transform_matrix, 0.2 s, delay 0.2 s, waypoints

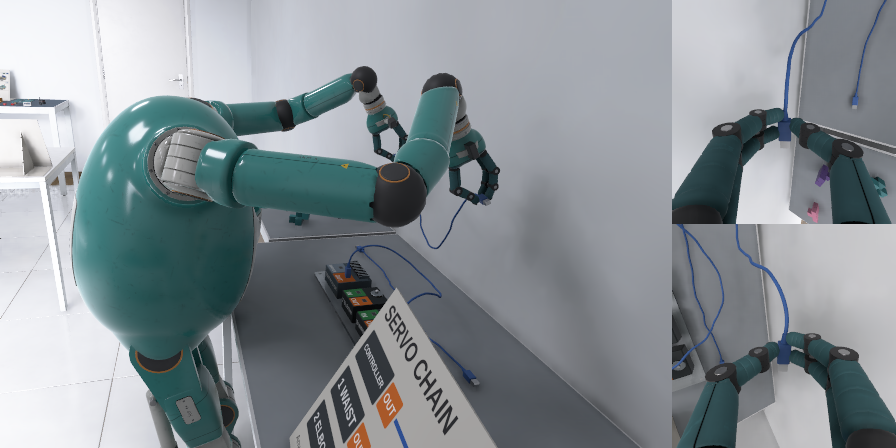R 583 -212 319, 51 1 -86, 86 1 51, 7, tips 0 -13 145, 12 10 146, -12 12 147. L 582 215 312, 50 1 -86, -86 1 -50, 7, tips 0 14 145, 12 -8 146, -12 -11 147. Base. Camera 7 -1033 582, 29 89 -34, 96 -29 5
right matrix: -0.012 0.860 0.511 0.583 1.000 0.007 0.011 -0.212 0.006 0.511 -0.860 0.319; gripper: 0.007; thumb: 0.000 -0.013 0.145; index: 0.012 0.010 0.146; middle: -0.012 0.012 0.147
left matrix: -0.001 -0.864 0.503 0.582 -1.000 0.008 0.011 0.215 -0.014 -0.503 -0.864 0.312; gripper: 0.007; thumb: 0.000 0.014 0.145; index: 0.012 -0.008 0.146; middle: -0.012 -0.011 0.147
base: 0.000 0.000 0.000

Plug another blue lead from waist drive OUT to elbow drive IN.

right matrix: -0.011 0.864 0.504 0.582 1.000 0.007 0.011 -0.212 0.006 0.504 -0.864 0.319; gripper: 0.000; thumb: 0.000 0.006 0.136; index: 0.012 -0.002 0.141; middle: -0.012 -0.003 0.140
left matrix: 0.000 -0.866 0.499 0.581 -1.000 0.009 0.016 0.214 -0.019 -0.499 -0.866 0.312; gripper: 0.000; thumb: 0.000 -0.006 0.136; index: 0.012 0.006 0.140; middle: -0.012 0.004 0.140
base: -0.041 -0.028 -0.002
